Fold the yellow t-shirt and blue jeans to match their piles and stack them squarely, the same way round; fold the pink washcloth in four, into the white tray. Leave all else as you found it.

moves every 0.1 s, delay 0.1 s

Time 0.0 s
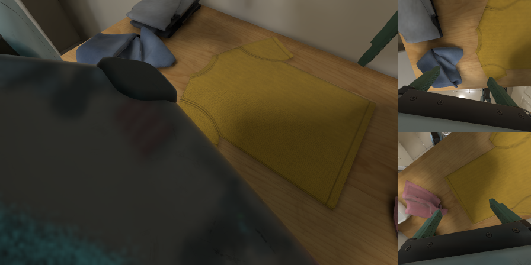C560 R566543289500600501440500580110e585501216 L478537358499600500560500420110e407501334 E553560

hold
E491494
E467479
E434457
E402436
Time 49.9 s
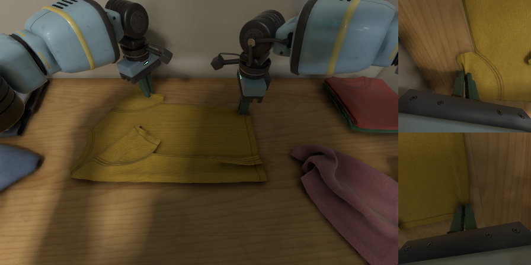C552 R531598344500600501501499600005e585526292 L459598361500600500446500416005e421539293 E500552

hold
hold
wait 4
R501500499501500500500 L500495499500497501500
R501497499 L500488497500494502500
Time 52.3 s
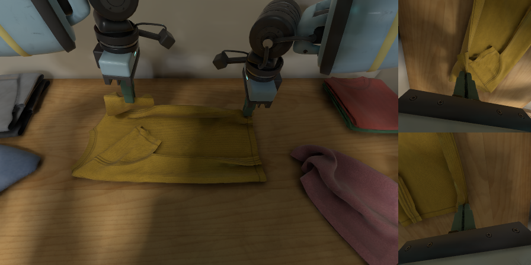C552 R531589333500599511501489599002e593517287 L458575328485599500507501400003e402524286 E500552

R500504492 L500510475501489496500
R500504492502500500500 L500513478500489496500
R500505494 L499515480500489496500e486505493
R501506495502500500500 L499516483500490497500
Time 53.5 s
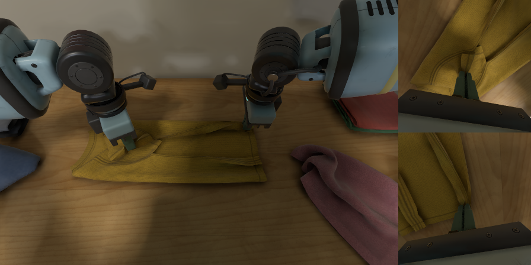C552 R531595327500599517501483599002e597519286 L458594309500600500548500412003e387535278 E500552

R500500500
hold
R500500500499500500512 L500500500500500500511
R500500498495500500500 L501500499
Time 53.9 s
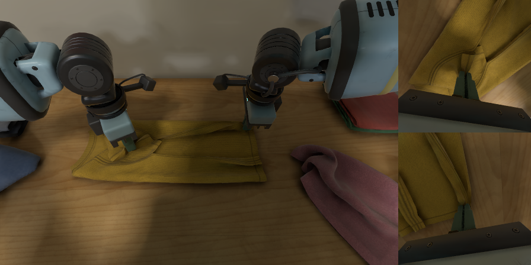C552 R531595327500599517501483599004e597519286 L458594309500600500548500412003e387535278 E500552

R500500496491500500514 L501499497500500500518
R499500494489500500500 L502499494
R499500492489500500500 L503499493
R500499489 L503499491
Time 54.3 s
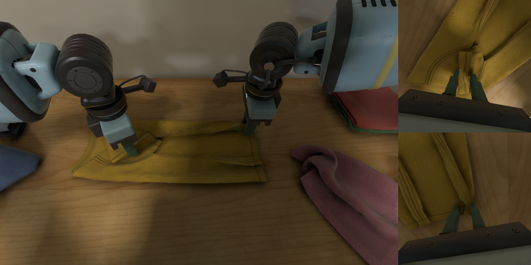C552 R531595325500600504501496600026e595520287 L458594307500600500547500412026e387535278 E500552

R500499487498500500500 L504499489
R500499486e504494497 L504500488e499496500
R500500486 L504500488
R500499485 L504499489
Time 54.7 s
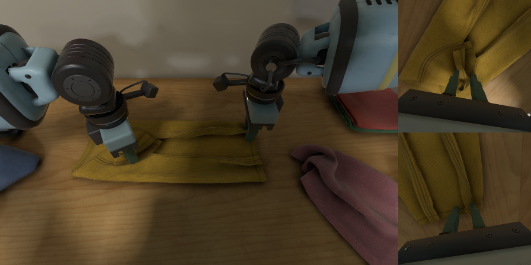C552 R530595320500600500501500600026e596519286 L460594302500600500547500412026e387534278 E500552

R500497486 L505496489
R500488487 L505488489
R500478488 L504478489
R500468490 L503468491
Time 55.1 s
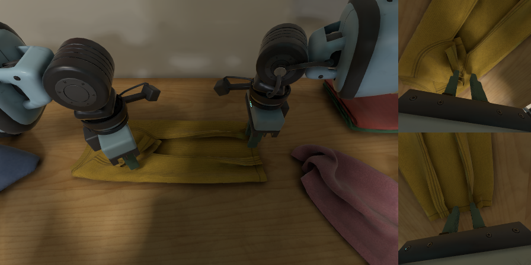C552 R530591314500600500501500600026e598517284 L462590297500600500547500412026e387533278 E500552

R500465493 L502465494
R500477497 L501477497
hold
R500500501
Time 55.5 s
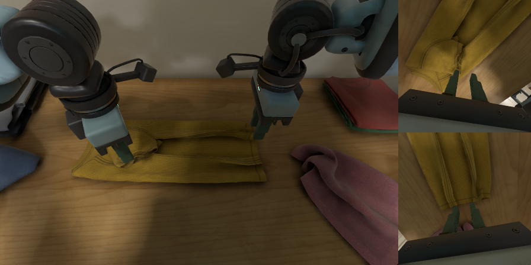C552 R530580311499600500501500600026e600512282 L463579295500600500548500412026e387527278 E500552

hold
hold
R501500498500497499500 L501500502500502500500
R502500496501494499500e501496498 L501499506500506500500
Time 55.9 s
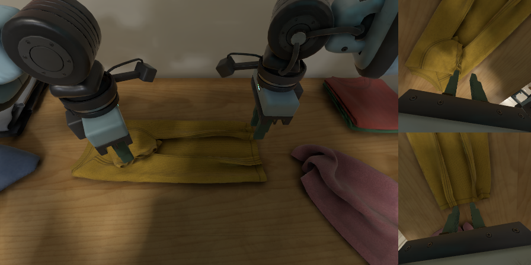C552 R531580311500600500501500600026e600512282 L463579295500600500547500412026e387527278 E500552

R503500495501492500500 L502499510500509500500
R503500493501490500500 L503499511501510500500
R503501492501489499500 L504500512501511500500
R503501492501488499500 L505499513500513500500e508498504
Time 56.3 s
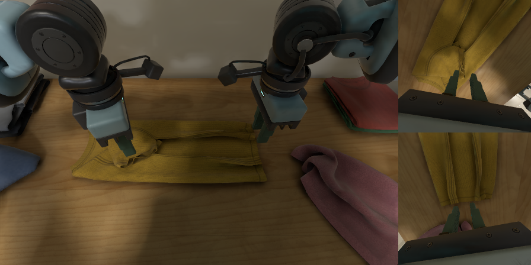C552 R532580309500600502487498599026e602511281 L464578299500600500535500406026e389527279 E500552

R503500492501487500500 L506499513500514500500e508498505
R504500491501487500500 L507499514500514500500e510499506
R504501491502486499500 L508500514500514500500
R503501492502486499500 L509500514501515500500
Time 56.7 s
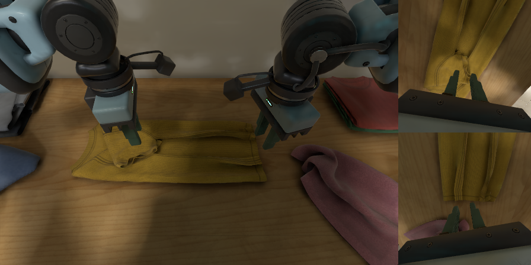C552 R533580305501600504468496595026e604511279 L467578306500600500515500401026e392527281 E500552

R503501492501485499500 L510500514501516500500
R503501491501484499500 L511499514500517500500
R503501492502483499500e504498496 L512499513500517500500
R502501493502483499500 L513500512500517500500
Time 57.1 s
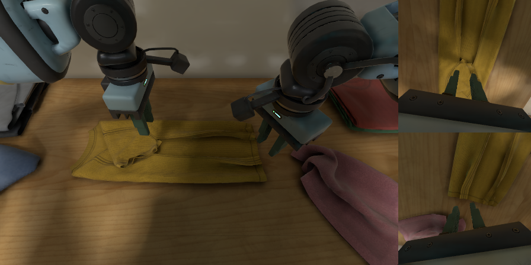C552 R534581301501600507447495584026e607512278 L471578312500600500489500401026e398528284 E500552

R501501493502483499500 L514500512500518500500
R501501494501483499500 L515500511501518500500
R501501495501484499500 L516500510501518500500e516497506
R500502496502485499500 L517500509500519500500
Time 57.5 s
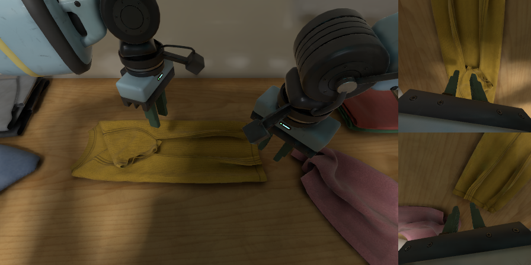C552 R535581298500600510426494567026e608512277 L478578317500600500463500407026e405529288 E500552

R499504496501486499500 L519500509500519500500
R498505497501488499500 L521501509501518499500
R497506497501488498500 L523501508501518499500
R497507496501488498500e496500503 L524502508500519500500
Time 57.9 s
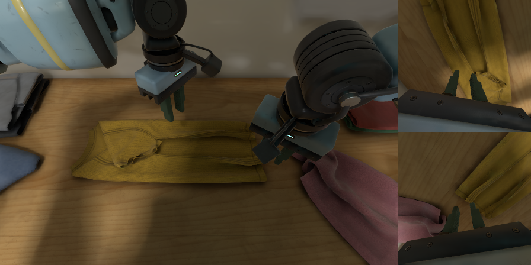C552 R535583297500599512414494551026e609513277 L486578321500600500438500421026e413528291 E500552

R497508497501488498500e496499503 L526502508500519500500
R497508498501489499500 L527502507500518500500
R496508498501489499500 L528503506501517500500
R496508498501489498500 L528503505501517500500
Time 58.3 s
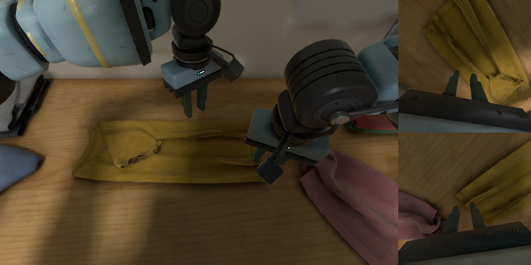C552 R533586296500599514406495535026e607514278 L498579324500600499419499442026e425530293 E500552

R497507498501489498500 L528503505500517499500
R497506498501489499500 L528503504500516499500
R498505499501490499500 L527504503501515500500e527500499
R498505499501490499500 L526505502501515500500e529499499
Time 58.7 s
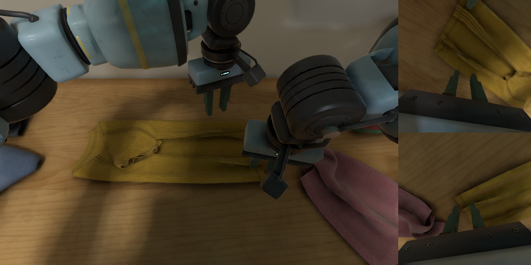C552 R532589295500599515402497518026e606516280 L510581326500600499407500464026e438531294 E500552

R498504499501491499500 L525504502500514500500e527500497
R499503500501492499500 L524504501500513500500
R499501500501493499500 L522508501501513500500
R500501499501494499500 L521513500501512499500
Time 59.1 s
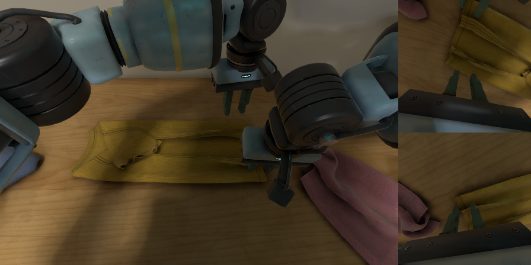C552 R531591295500599517400499505026e605516280 L521583327500600500401500485026e450531293 E500552

L520517500500510499500
R500500500 L519519500500509500500
L514514500500506500500
L506506500
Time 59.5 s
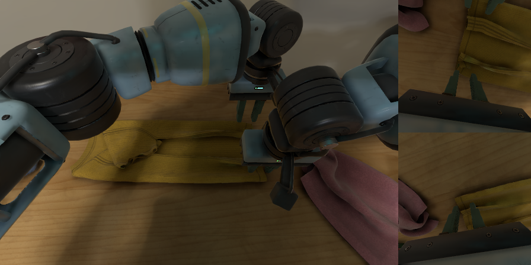C552 R531591294500598518400499501026e605516281 L529590327500600500400500500026e460535291 E500552

hold
L500500500501500500500
L500500500
hold
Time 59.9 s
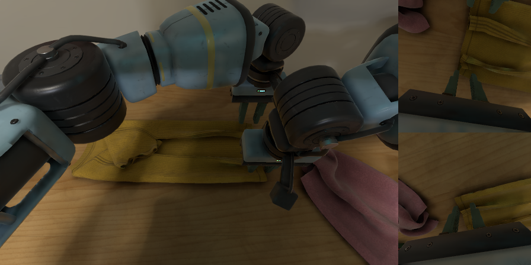C552 R531591294500598518400499501026e605516281 L530591327500600500400500501026e462536291 E500552

R500502500499500500500 L499501500
R499505500499500500504 L499505500500500500503
R498507500499500500500 L499508500
R498509500498500500505e495501503 L499510500
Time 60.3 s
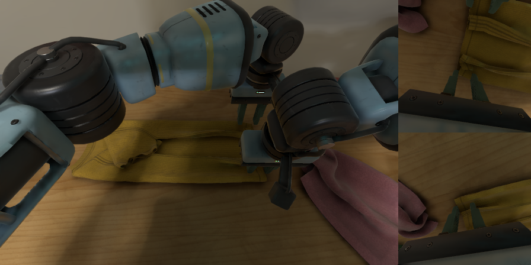C552 R531592294500599517400500501030e605517281 L530592327500600500400500501029e461537291 E500552

R498510500498500500500 L499510500
R499510500498500500500 L499511500500500500503
R499509500498500500500 L499510500
R499508499 L499508500
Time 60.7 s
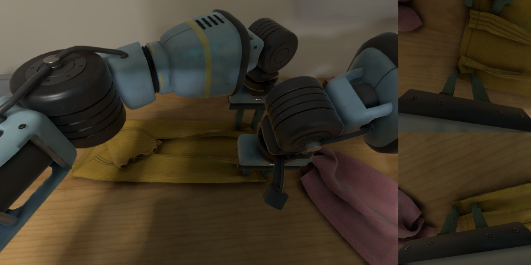C552 R530596294500599514400500501031e603518282 L529596327500600500400500501032e461539291 E500552

R499505499499500500500 L499505500
hold
hold
R498504500499500500495 L498502500499500500494
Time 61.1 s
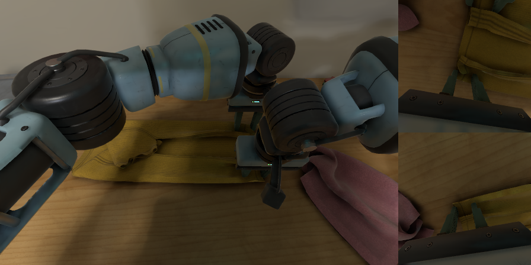C552 R530597294500599513400500501031e603520283 L529598327500600501400500501032e460540291 E500552

R496504499499500500490 L496502500499500500490
R496504499 L495503500
R497504500500500500493 L496502500500500500493
R497504500 L497502500
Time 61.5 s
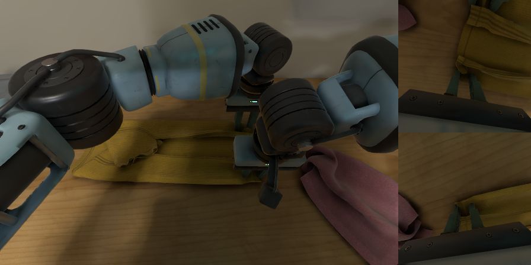C552 R528597294500599512400500501016e602520284 L528598327500600500400500501017e459540292 E500552

R497504500500500500495 L497502500500500500495
R496504500 L496502500
R497504500 L497502501
R498504500 L498502501
